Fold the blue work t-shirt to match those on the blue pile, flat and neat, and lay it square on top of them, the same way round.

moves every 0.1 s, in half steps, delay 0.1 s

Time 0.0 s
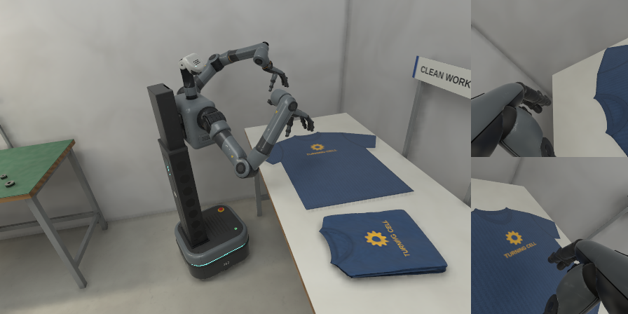C530 R562650559501600500588500548096t517487622i529606624m506607625r482607621e497673522 L554629671501600500412500452096t517513622i529394623m506393625r482393621e462594714

hold
E510501
E534503
E567506
E599509
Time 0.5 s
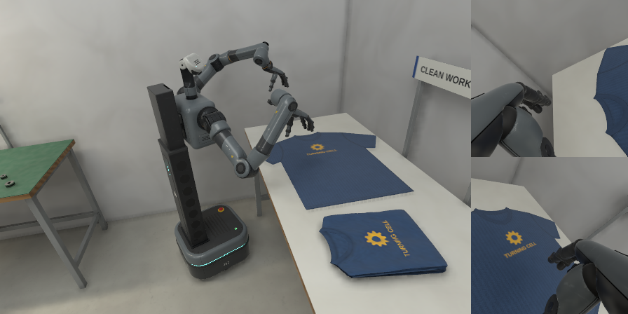C530 R562650559500600500588500548096t517487622i529606624m506607625r482607621e497673522 L554629671501600500412500452096t517513622i529394623m506393625r482393621e462594714

E621511
E628511
E617510
E592508
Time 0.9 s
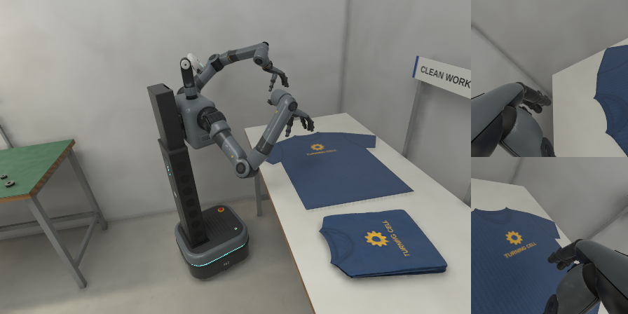C530 R562650559501600500588500548096t517487622i529606624m506607625r482607621e497673522 L554629671501600500412500452096t517513622i529394623m506393625r482393621e462594714

E556505
hold
hold
hold
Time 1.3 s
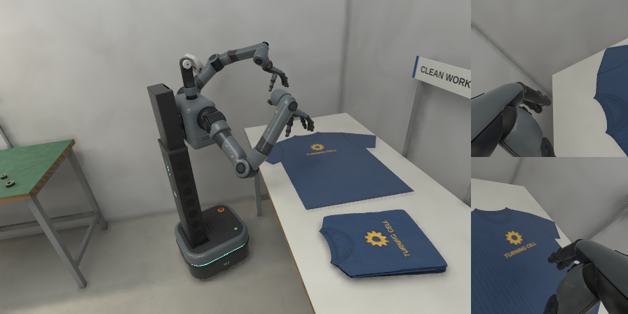C530 R562650559501600500588500548096t517487622i529606624m506607625r482607621e497673522 L554629671501600500412500452096t517513622i529394623m506393625r482393621e462594714

hold
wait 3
B500500497
B500500491
B500500483
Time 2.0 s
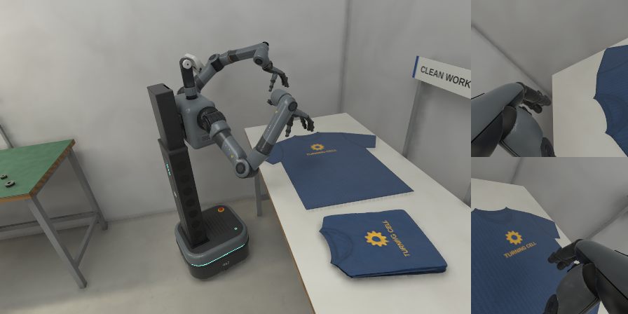C530 R561650558501600500588500547096t517487622i529606624m506607625r482607621e497673522 L554630671501600500412500452096t517513622i529394623m506393625r482393621e462594714

B500500476
R499500497 B500500470
R499500497 B500500465
L499500497 B500500460
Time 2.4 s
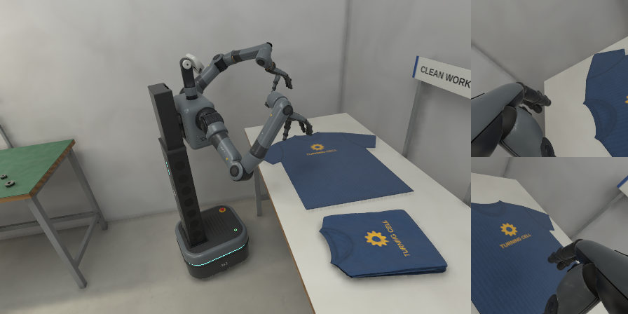C530 R557650547501600500591500540096t517487622i529606623m506607625r482607621e490673517 L558630660501600499409500459096t517513622i529394623m506393625r482393621e468594711

B500500455
B500500449
R499500497 B500500443
L501498498 B500500439
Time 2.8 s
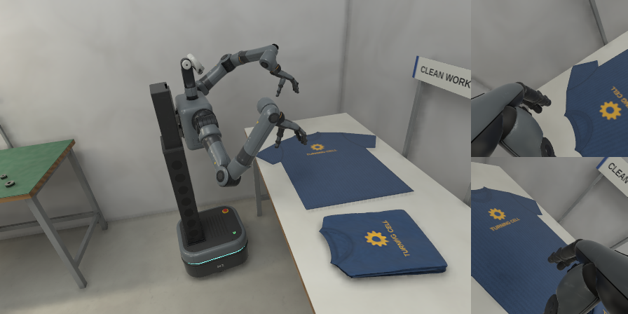C530 R545650528500600500596500527096t517487622i529606623m506607625r482607621e476673508 L563630639501600499404500473096t517513622i529394623m506393625r482393621e481594703

B500500435
B500500431
L498500500 B500500427
B500500423
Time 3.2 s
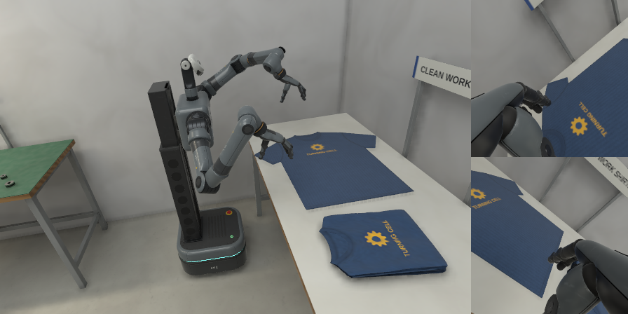C530 R525650504500600500600500507096t517487622i529606623m506607625r482607621e454673499 L566629610500600499400500493096t517513622i529394623m506393625r482393621e497594689

B500500421
R498500500 B500500418
B500500417
R498498500 B500500416
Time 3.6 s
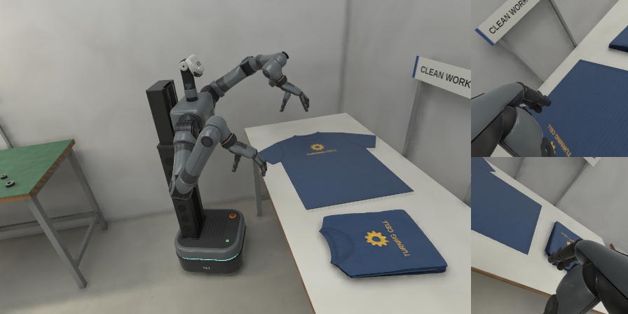C530 R495650482500600500598500482096t517487622i529606623m506607625r482607621e426673494 L560630574500600499401500517096t517513622i529394623m506393625r482393621e513594668

B500500415
L500500500 B500500414
B500500415
B500500416
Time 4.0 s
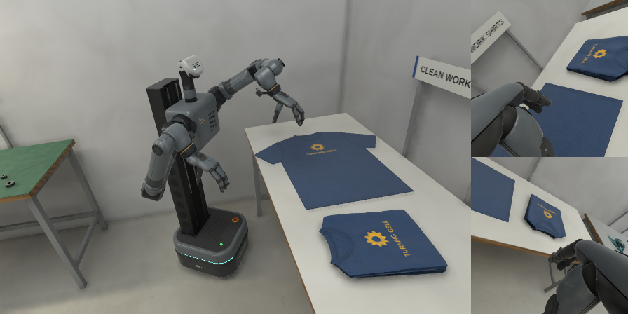C530 R459650467500600500591500458096t517487622i529606623m506607625r482607621e395673497 L545630540500600499409500542096t517513622i529394623m506393625r482393621e524594643

B500500418
B500500420
B500500422
B500500425
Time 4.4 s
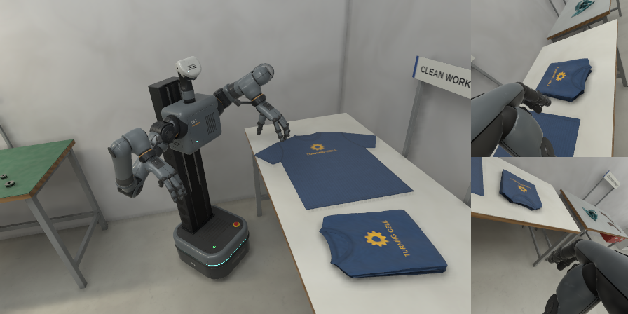C530 R421650462500600500577500437096t517487622i529606623m506607625r482607621e366673507 L523630511500600499422500563096t517513622i529394623m506393625r482393621e527594616

B500500429
R501500501 B500500432
B500500436
B500500441
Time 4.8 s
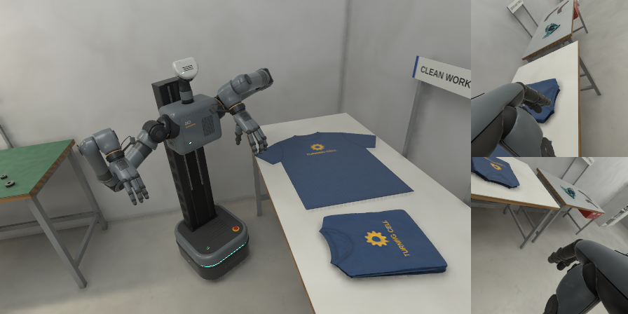C530 R389650465500600500562499422096t517487622i529606623m506607625r482607621e344673521 L498630491500600499437500578096t517513622i529394623m506393625r482393621e525594592

B500500446
B500500451
L503498502 B500500457
R503498499 B500500463
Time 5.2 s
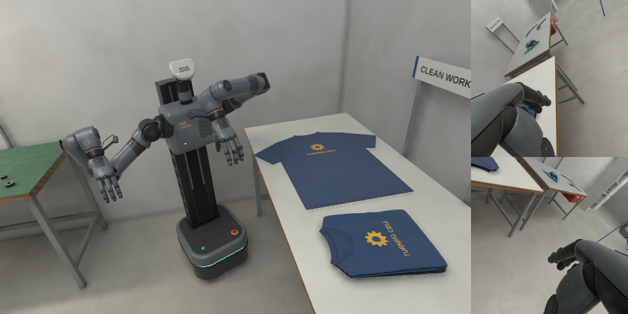C530 R365650472500600499549499413096t517487622i529606623m506607625r482607621e329673535 L477630480500600499451500587096t517513622i529394623m506393625r482393621e520594575

B500500469
B500500475
R502500501 B500500481
B500500487
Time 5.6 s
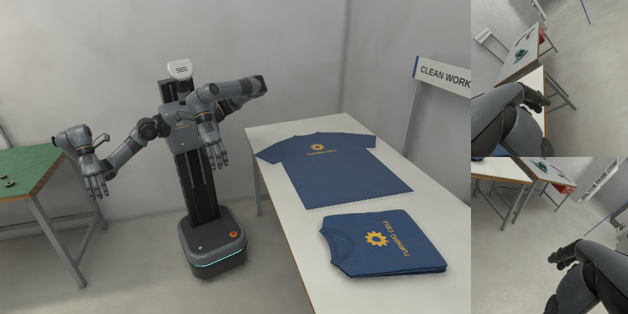C530 R352650478500600499540499409096t517487622i529606623m506607625r482607621e322673545 L465629476500600499459500591096t517513622i529394623m506393625r482393621e516594565

R503500499 L504500502 B500500493
B504500499
B513500501
R503500499 B526500501
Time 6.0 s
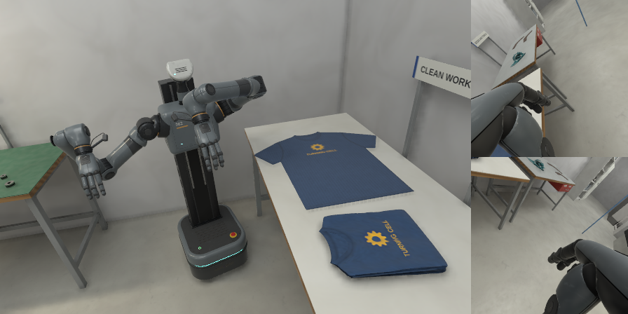C530 R350649478500600499539499408096t517487622i529606623m506607625r482607621e320673547 L463629475500600499461501592096t517513622i529394623m506393625r482393621e515594562

B538500501
B548500501
B556500500
L501502498 B561500500
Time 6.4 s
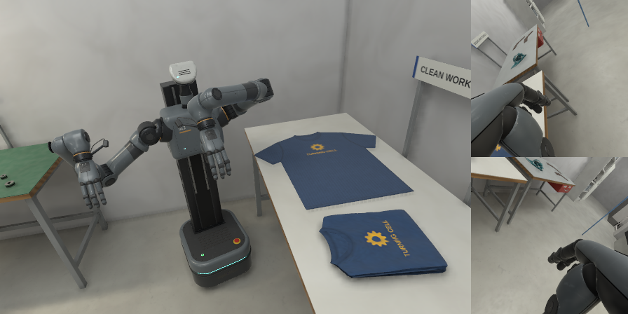C530 R358650461500600499539499408096t517487622i529606624m506607625r482607621e326673532 L471629458500600499461501592096t517513622i529394623m506393625r482393621e521594548

B562500500
B561500500
R500500500 B557500500
B549500500
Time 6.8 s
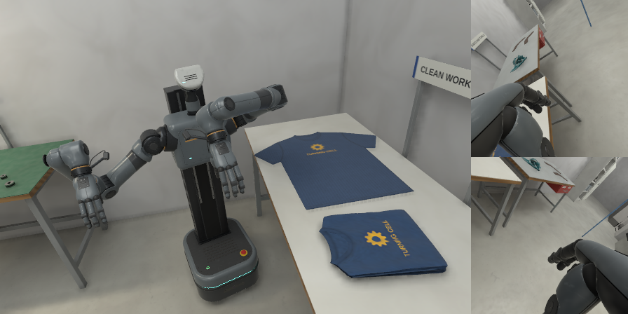C530 R369650436500600500539500408096t517487622i529606623m506607625r482607621e337673507 L481630432500600499461500592096t517513622i529394623m506393625r482393621e531594523

B540500500
B529500500
B516500500
hold
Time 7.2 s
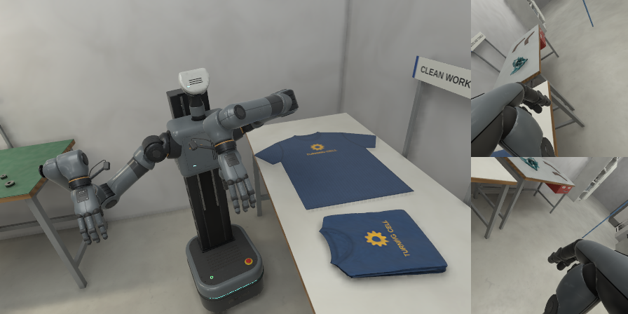C530 R375650421500600500539500408096t517487622i529606623m506607625r482607621e344673490 L488630417499600500460500592096t517513622i529394623m506393625r482393621e539594507

hold
hold
hold
hold
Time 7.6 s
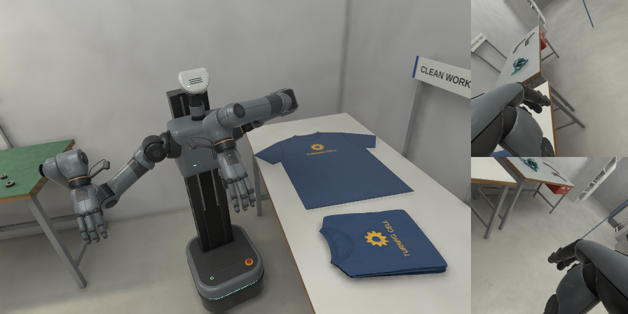C530 R375649422500600499539499408096t517487622i529606623m506607625r482607621e344673489 L487629418500600499461501592096t517513622i529394623m506393625r482393621e539594506

hold
hold
hold
hold
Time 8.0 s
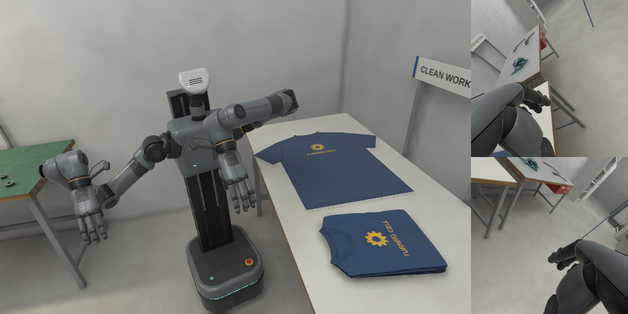C530 R375650421500600499539500408096t517487622i529606623m506607625r482607621e344673489 L488629418500600499461500592096t517513622i529394623m506393625r482393621e539594506

hold
B500500501
B500500506
B500500515
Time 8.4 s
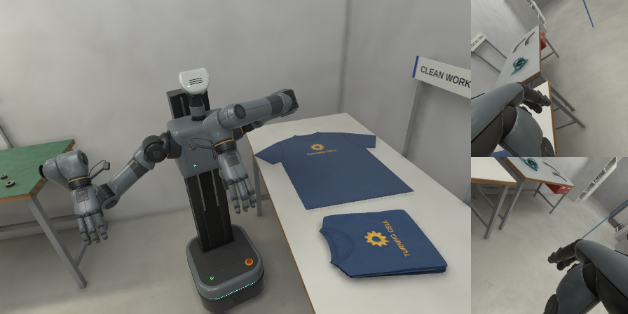C530 R375650421500600500539500408096t517487622i529606623m506607625r482607621e345673489 L488630418500600499460500592096t517513622i529394623m506393625r482393621e539594506

B500500524
R504500500 L504500500 B500500532
B500500539
B500500545
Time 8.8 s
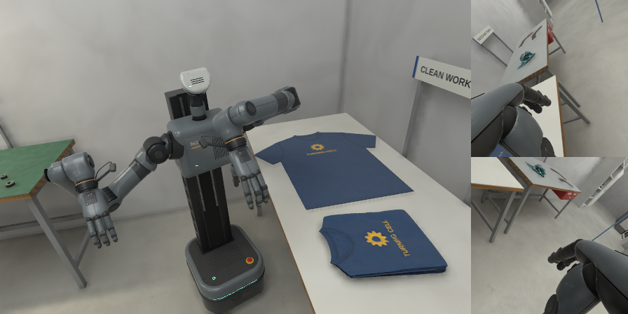C530 R386650416500600500546500411096t517487622i529606623m506607625r482607621e349673483 L499630422500600499453500588096t517513622i529394623m506393625r482393621e542594512

L501500503 B500500551
R502498501 B500500557
R503498499 L502500501 B500500563
B500500568
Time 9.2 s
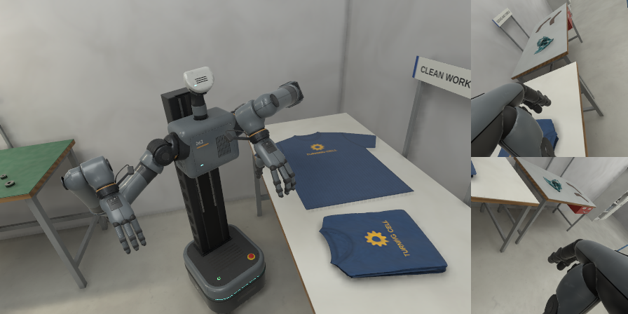C530 R410650409500600500560499420096t517487622i529606623m506607625r482607621e361673469 L520630432500600499440500580096t517513622i529394623m506393625r482393621e548594528

L503500502 B500500572
B500500576
B500500579
B500500581
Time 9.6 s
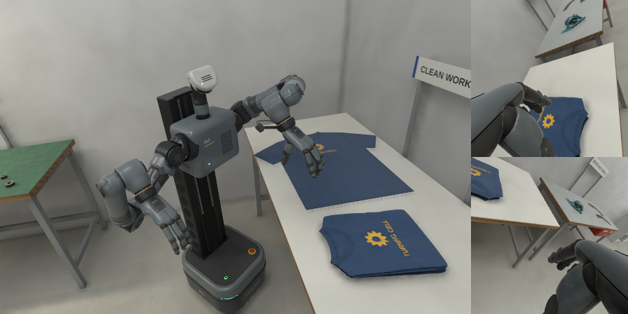C530 R444650404500600500576500435096t517487622i529606623m506607625r482607621e383673453 L546630452500600499423500564096t517513622i529394623m506393625r482393621e552594551

R501500502 B500500583
B500500583
B500500583
B500500581
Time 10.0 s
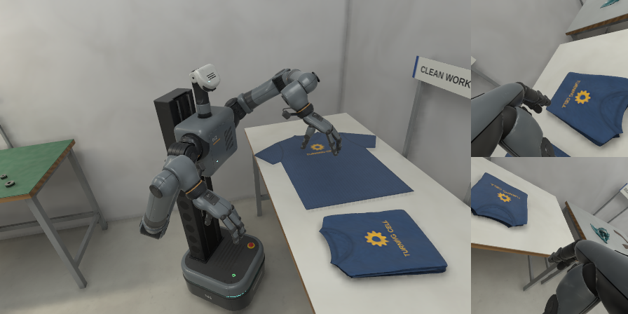C530 R482650409500600500590500456096t517487622i529606623m506607625r482607621e410673441 L569630481500600499410500543096t517513622i529394623m506393625r482393621e550594578

B500500579
B500500577
B500500574
B500500570
